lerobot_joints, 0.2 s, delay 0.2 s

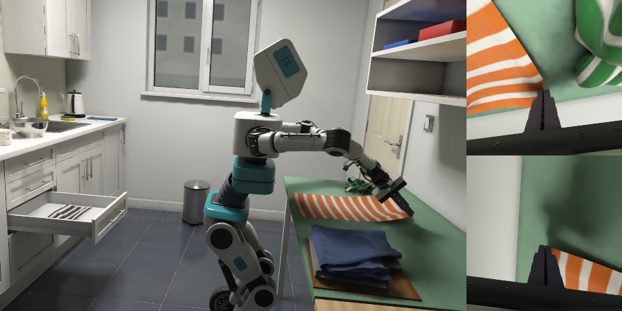R joints 103 33 -123 88 -129 40 -7, 696 -184 859, 73 7 -68, -69 2 -73, 2. L joints 88 36 -100 83 63 -40 -136, 697 134 860, 65 -28 -71, 33 94 -7, 2. Torso joints 286. Base. Camera 10 -1692 1353, -4 98 -20, 100 6 7
{"right_j1.pos": 102.8, "right_j2.pos": 33.1, "right_j3.pos": -123.1, "right_j4.pos": 88.2, "right_j5.pos": -129.3, "right_j6.pos": 39.9, "right_j7.pos": -7.2, "right_grip.pos": 2, "left_j1.pos": 88.3, "left_j2.pos": 35.8, "left_j3.pos": -99.9, "left_j4.pos": 82.6, "left_j5.pos": 63.4, "left_j6.pos": -39.6, "left_j7.pos": -136.0, "left_grip.pos": 1, "t1.pos": 286.0, "forward.pos": 0.0, "left.pos": 0.0, "turn_left.pos": 0.0}

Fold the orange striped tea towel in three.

{"right_j1.pos": 100.7, "right_j2.pos": 31.2, "right_j3.pos": -122.4, "right_j4.pos": 83.4, "right_j5.pos": -130.2, "right_j6.pos": 37.9, "right_j7.pos": -7.9, "right_grip.pos": 0, "left_j1.pos": 86.6, "left_j2.pos": 33.6, "left_j3.pos": -98.6, "left_j4.pos": 77.7, "left_j5.pos": 63.7, "left_j6.pos": -37.8, "left_j7.pos": -134.0, "left_grip.pos": 0, "t1.pos": 286.0, "forward.pos": -0.1, "left.pos": 0.0, "turn_left.pos": 0.0}
